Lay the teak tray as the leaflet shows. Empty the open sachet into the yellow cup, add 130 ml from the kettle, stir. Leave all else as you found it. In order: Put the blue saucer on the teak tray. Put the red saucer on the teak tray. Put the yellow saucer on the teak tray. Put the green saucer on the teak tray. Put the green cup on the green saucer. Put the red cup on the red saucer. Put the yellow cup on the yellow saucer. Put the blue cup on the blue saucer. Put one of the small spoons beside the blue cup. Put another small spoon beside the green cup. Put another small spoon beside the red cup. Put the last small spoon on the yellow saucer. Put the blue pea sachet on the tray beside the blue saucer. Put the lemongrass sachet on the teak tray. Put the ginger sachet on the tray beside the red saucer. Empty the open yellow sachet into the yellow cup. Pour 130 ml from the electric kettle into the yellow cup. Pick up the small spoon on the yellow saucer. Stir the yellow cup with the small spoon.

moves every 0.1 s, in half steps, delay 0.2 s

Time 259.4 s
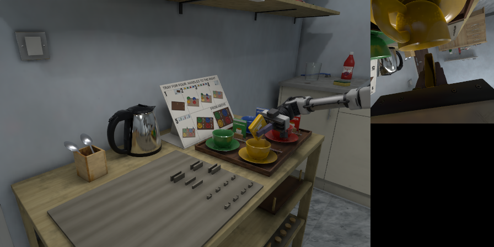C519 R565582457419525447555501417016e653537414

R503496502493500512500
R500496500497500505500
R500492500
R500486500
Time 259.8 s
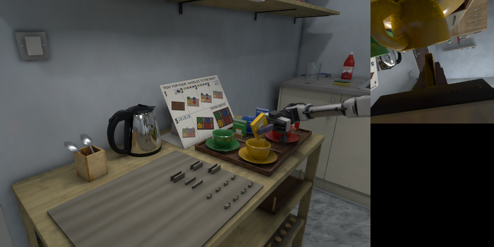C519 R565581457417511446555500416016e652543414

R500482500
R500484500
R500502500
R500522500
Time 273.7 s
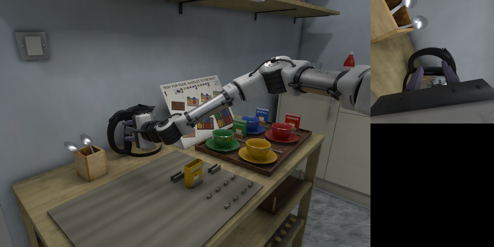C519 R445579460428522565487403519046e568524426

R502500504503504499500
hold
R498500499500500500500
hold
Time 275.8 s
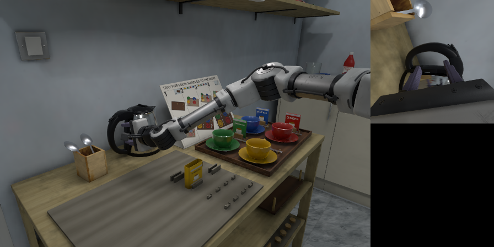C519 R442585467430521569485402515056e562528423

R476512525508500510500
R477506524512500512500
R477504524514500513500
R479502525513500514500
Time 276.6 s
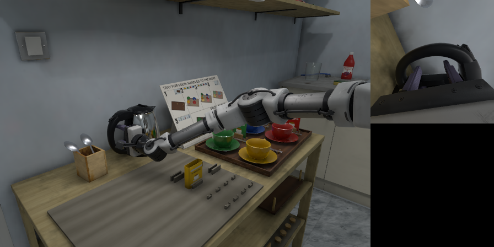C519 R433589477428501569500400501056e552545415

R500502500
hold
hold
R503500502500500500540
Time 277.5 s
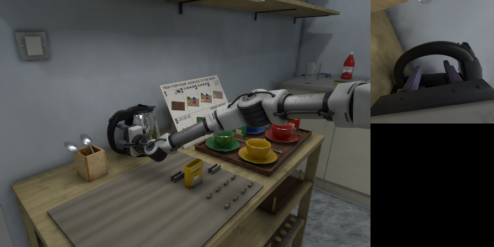C519 R433589478428500569500400500056e552546414

R500500500500500500528
hold
hold
hold
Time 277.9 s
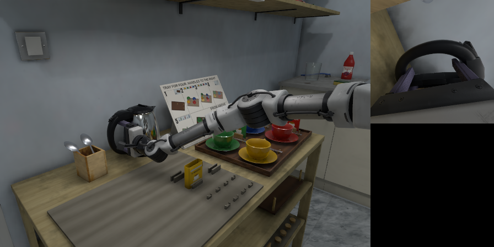C519 R433590478428500569500400501098e552546415

hold
hold
hold
R498492499
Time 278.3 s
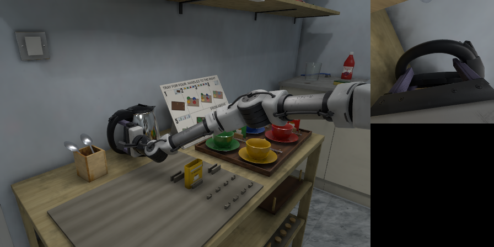C519 R433590478428500570501400501099e552546414

R498482499
R498470499
R502454501
R502448501
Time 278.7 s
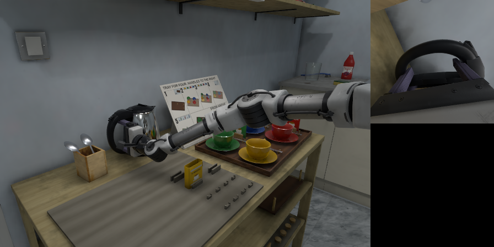C519 R433589478428501569501400502099e552545415

R500452500
R498464499
R498478499
hold
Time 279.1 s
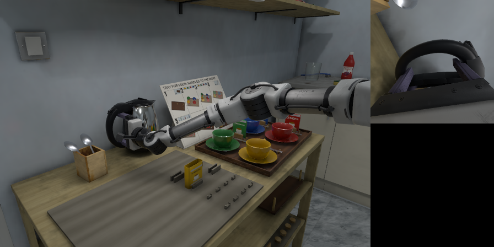C519 R433582478428501570501400503099e554540417

hold
R501492498
hold
hold
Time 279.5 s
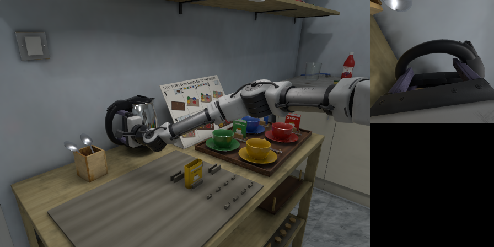C519 R433580478428501570502400503099e554539418

hold
hold
hold
hold
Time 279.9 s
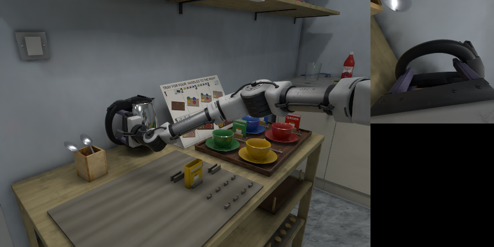C519 R433580478428501570502400503099e554539418

hold
hold
R511488490
R522484478
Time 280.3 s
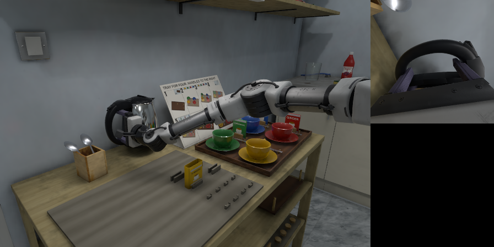C519 R433580478428501570502400503099e554539418

R536478463
R544474452506502497500
R553470441
R561466436505502499500
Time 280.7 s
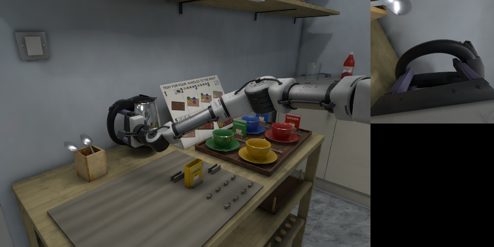C519 R437578474428501570501400503099e559536421

R570464436505502499500
R576466440505506499500
R581470448504510500500
R587474454503514502500e545474515
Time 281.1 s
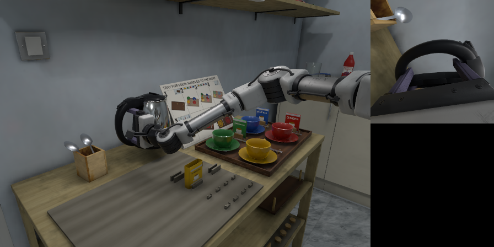C519 R449573461431501572501400503099e570530426

R595476465503518502500e546478513
R600478475501522503500
R601478485500524504500
R604480489500524507500
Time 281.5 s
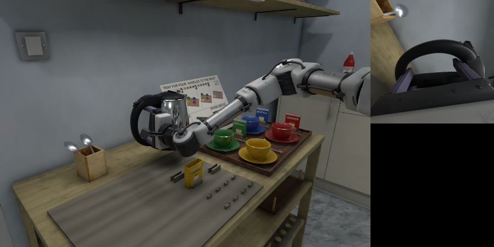C519 R467569452439501579504400504099e579526429

R605480494499524509500
R606480497497522512500
R604478501496522514500
R601476501496520514500
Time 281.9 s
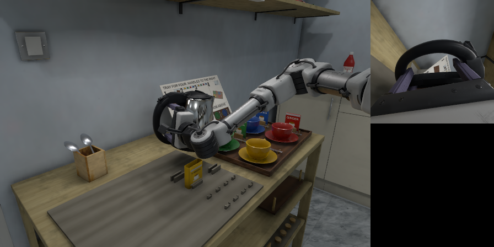C519 R488565450454501589511401506099e590526431

R590476501497518517500
R577474503496516519500
R556474503495512520500
R541474501495508520500
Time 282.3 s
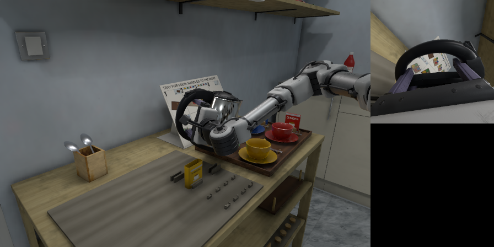C519 R508562450468501595524403509099e602528432

R523476500497504521500
R514476499497502521500
R509480501497500521500
R511482502497500521500
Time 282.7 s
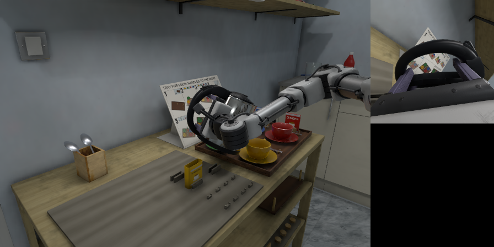C519 R517558451474501597542410512099e611531431

R511486502497500521500
R512488500495500520500
R515490502495500520500
R517490503497500521500
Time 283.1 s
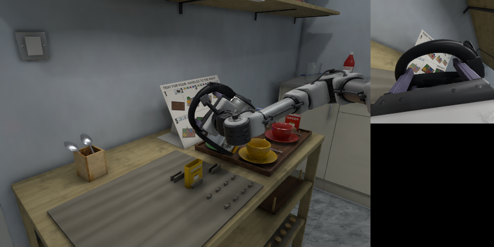C519 R519555451474501597558420516099e615535430

R516494505497500521500e527526490
R517496503495500520500e525524489
R517496503496502519500
R513496501498500515500
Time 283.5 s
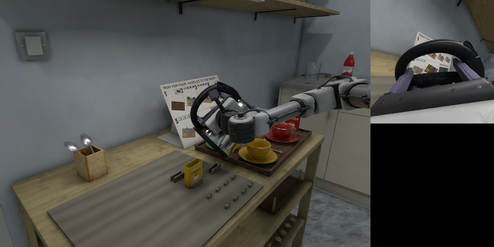C519 R522554452474501596571433520099e620540428

R509496501500500507500
hold
hold
hold
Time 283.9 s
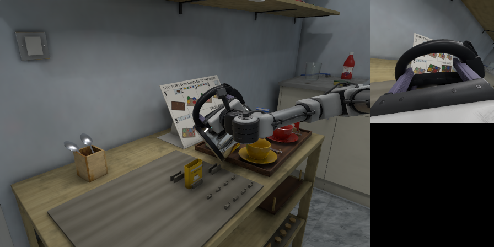C519 R524555453474501597579443522099e624544427

hold
hold
hold
hold
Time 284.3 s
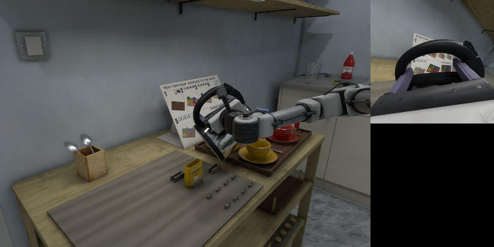C519 R525555453474501597579443522099e624544427

hold
hold
hold
hold
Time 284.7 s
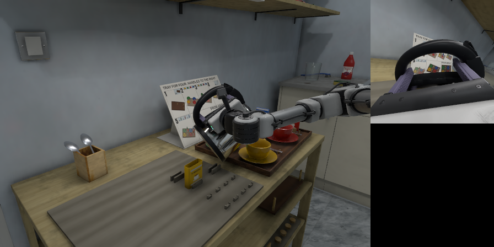C519 R525555453474501597579443522099e624543427

hold
hold
hold
hold
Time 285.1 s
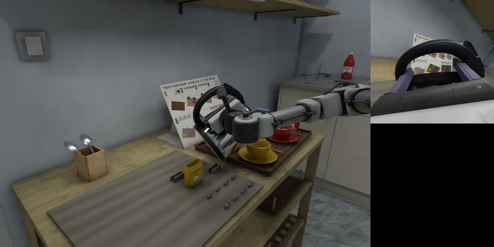C519 R525555453474501597579443522099e624543427

hold
hold
hold
hold
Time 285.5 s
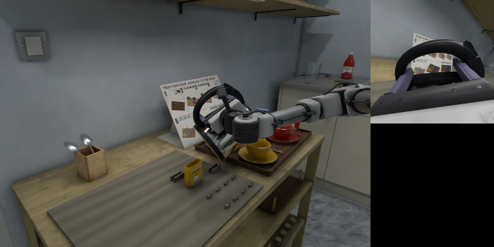C519 R525555453474501597579443522099e624543427

hold
hold
hold
hold
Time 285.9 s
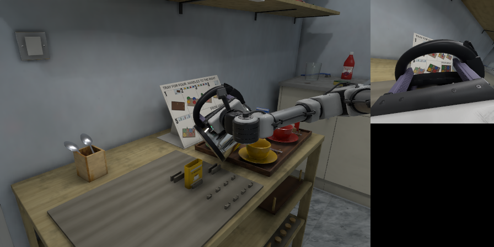C519 R525555453474501597579443522099e624543427

hold
hold
hold
hold
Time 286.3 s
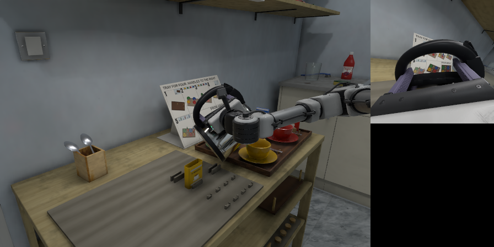C519 R525555453474501597579443522099e624544427

hold
hold
hold
hold
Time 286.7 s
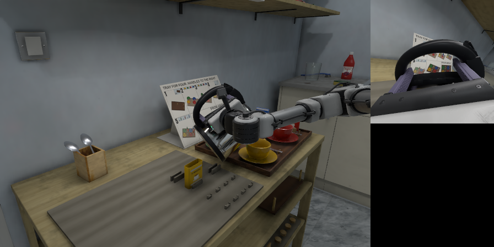C519 R525555453474501597579443522099e624544427

hold
hold
hold
hold
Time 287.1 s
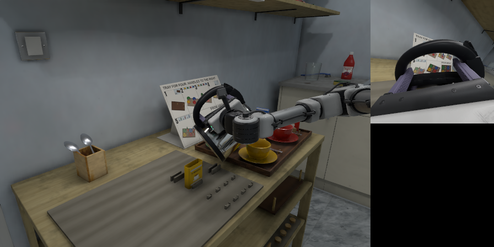C519 R525555453474501597579443522099e624544427

R506494501500500504500
R512492503498500511500
R517492503497500512500
R517492503497500512500
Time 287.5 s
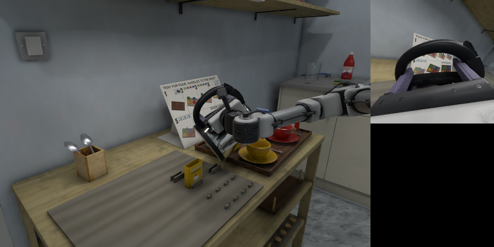C519 R525555453474501597580444522099e625544427

R515494502498500511500
R512492503500500507500
R509492501500500504500
R509490501500500504500
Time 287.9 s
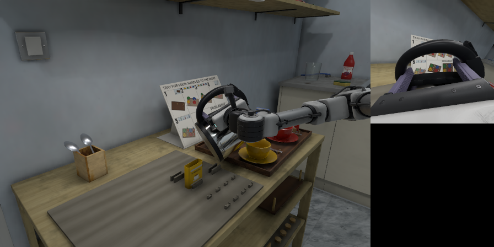C519 R528554454474501597585453523099e629546425

R507490500500500504500
hold
R503492499
hold
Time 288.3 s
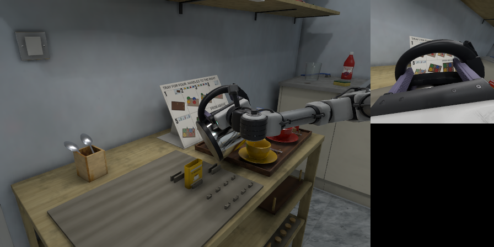C519 R530554454474501597587458524099e631547424

hold
hold
hold
hold
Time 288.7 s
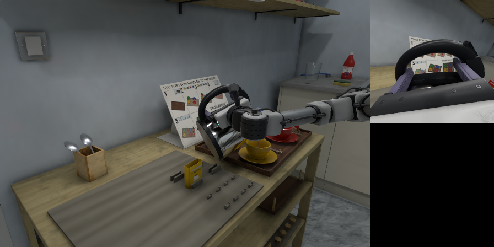C519 R530553454474501597588458524099e632547423

hold
hold
hold
hold
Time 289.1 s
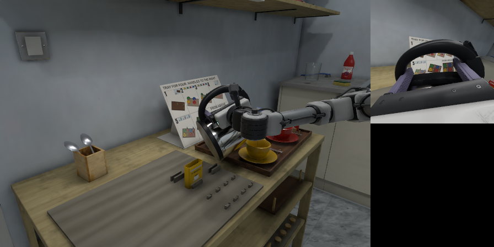C519 R530553454474501597587458524099e632547423

hold
hold
R506490501500500504500
R511486502499500509500
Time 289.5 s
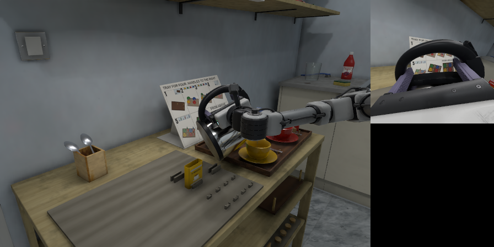C519 R530553454474501597587458524099e632547423

R511488502
hold
hold
hold
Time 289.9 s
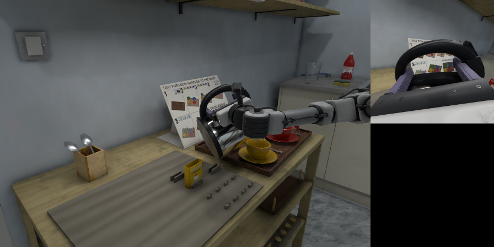C519 R531552455474501597589462524099e633548422

hold
hold
hold
hold
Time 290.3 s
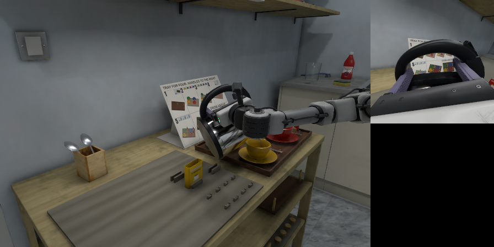C519 R531552455474501597589462524099e634548422

R501494498
R503492499502500501500
R504490500501500503500
R507490500500500504500
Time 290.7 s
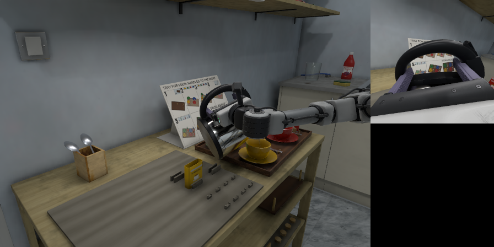C519 R531552455474501597589462524099e634548423

hold
R503494499
hold
hold
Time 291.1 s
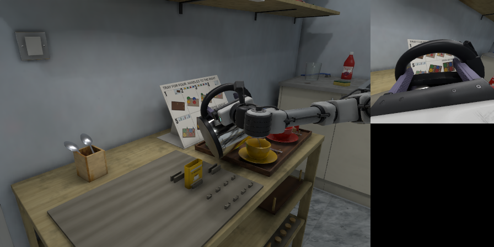C519 R532552455474501597590465525099e635548422

hold
hold
hold
hold
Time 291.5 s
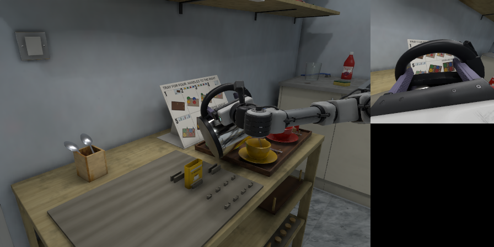C519 R532552455474501597590465525099e635548422

hold
hold
R504492500501500503500
R509490501500500504500
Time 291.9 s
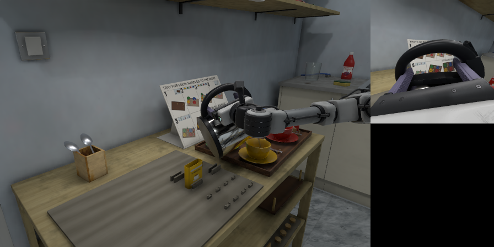C519 R532552455474501597590465525099e635548422

hold
hold
hold
hold
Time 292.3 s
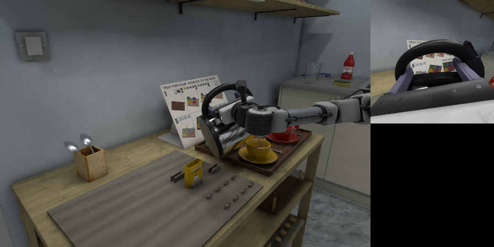C519 R533551455474501597591467525099e636548421

hold
hold
hold
hold
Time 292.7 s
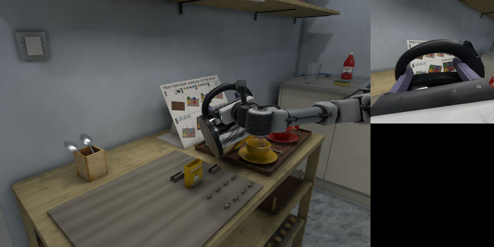C519 R533551455474501597591467525099e636548421

hold
hold
hold
hold
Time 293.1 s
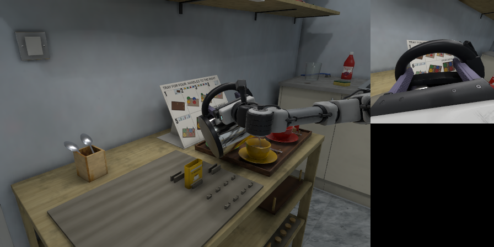C519 R533551455474501597591467525099e636548421

hold
hold
hold
hold
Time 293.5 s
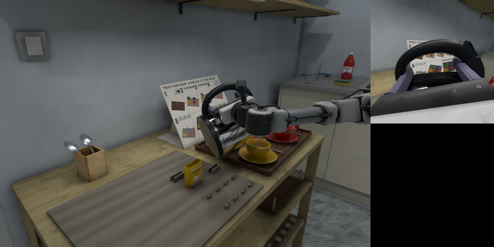C519 R533551455474501597591467525099e636548421

R492500498503500495500
R486504496504500489500
R482508494506500485500
R485508494506500485500
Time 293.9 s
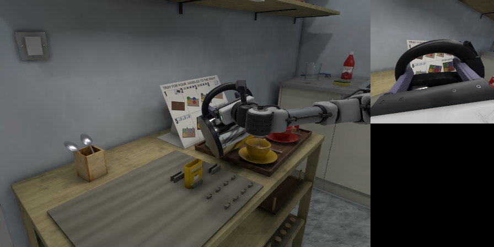C519 R533551455474501597591466525099e635548422

R485506494504500489500
R489504496503500490500
hold
R498498499502500497500
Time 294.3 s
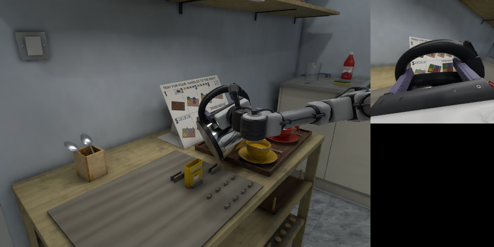C519 R529554454474500597587456523099e631547424

hold
hold
hold
hold
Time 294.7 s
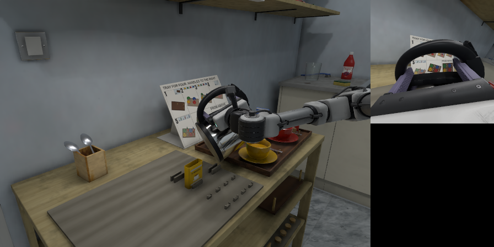C519 R529554454474501597586454523099e629546424

hold
hold
hold
R493494496504500489500
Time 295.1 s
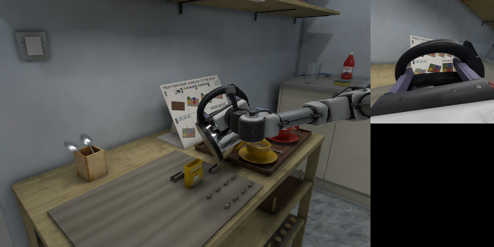C519 R529554454474501597586454523099e630546424

R483494493506500478500
R473494491509500468500
R471494490512500463500
R471496490513500459500
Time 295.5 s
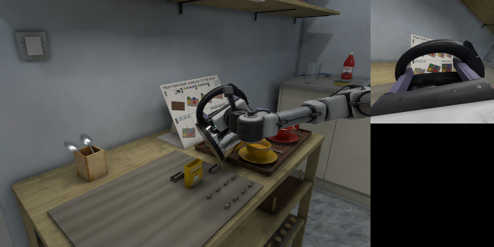C519 R527554453474501597582448523099e627544426

R471496490513498459500
R473500491512498460500
R478506494512500460500
R484512495512500460500
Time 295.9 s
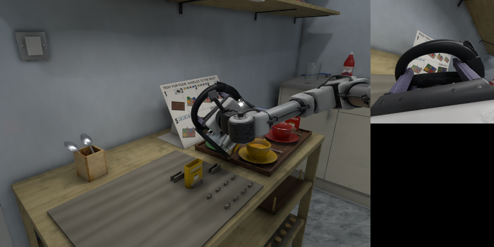C519 R521554451474501597565426518099e618537429

R484516495513498459500
R471522495514494460500
R452522495515490462500
R427522494513484466500
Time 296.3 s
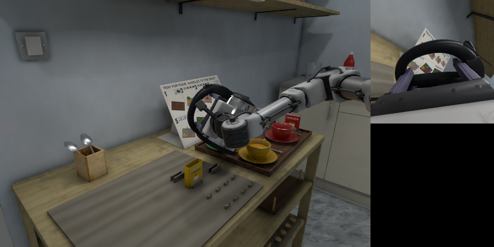C519 R517557450474501597543410512099e610531431

R408520495511480469500e433488500
R396516495511478474500
R392514495509476477500
R392512499509476480500
